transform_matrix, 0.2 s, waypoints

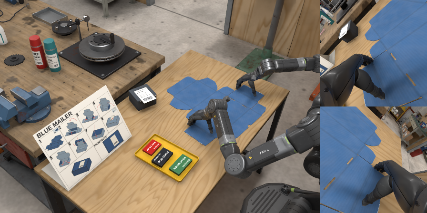R 518 -189 821, -11 0 -99, 99 -1 -11, 96, tips 15 -12 123, 21 105 124, 4 107 125, -13 107 122, -28 104 102. L 524 218 822, -12 0 -99, -99 1 12, 96, tips 15 12 123, 21 -105 124, 4 -106 125, -13 -107 122, -28 -104 102. Base. Camera -155 1265 2093, 50 -54 -68, -73 -69 0
right matrix: 0.013 0.994 -0.111 0.518 1.000 -0.013 0.004 -0.189 0.003 -0.111 -0.994 0.821; gripper: 0.096; thumb: 0.015 -0.012 0.123; index: 0.021 0.105 0.124; middle: 0.004 0.107 0.125; ring: -0.013 0.107 0.122; little: -0.028 0.104 0.102
left matrix: -0.008 -0.993 -0.116 0.524 -1.000 0.009 -0.002 0.218 0.003 0.116 -0.993 0.822; gripper: 0.096; thumb: 0.015 0.012 0.123; index: 0.021 -0.105 0.124; middle: 0.004 -0.106 0.125; ring: -0.013 -0.107 0.122; little: -0.028 -0.104 0.102
base: 0.000 0.000 0.000

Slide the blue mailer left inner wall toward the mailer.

right matrix: -0.013 0.991 -0.136 0.480 1.000 0.013 0.002 -0.192 0.004 -0.136 -0.991 0.817; index: 0.021 0.106 0.124; middle: 0.004 0.101 0.126
left matrix: 0.009 -0.990 -0.142 0.477 -1.000 -0.009 -0.004 0.217 0.002 0.142 -0.990 0.820; index: 0.021 -0.106 0.124; middle: 0.004 -0.103 0.126
